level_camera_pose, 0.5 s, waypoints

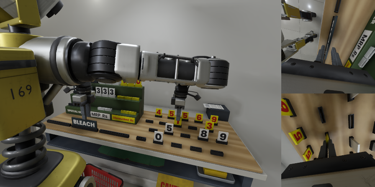R 214 331 680, 0 100 -1, -28 -1 -96, 5. L -268 306 630, 0 100 0, 28 0 96, 22. Base. Camera 399, 1 28 96, 100 -2 0
R553583420500600499472499404005 L433576408500600500528500596022 B500500500

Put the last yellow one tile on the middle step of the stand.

R547562423500600500472500404000 L433576407
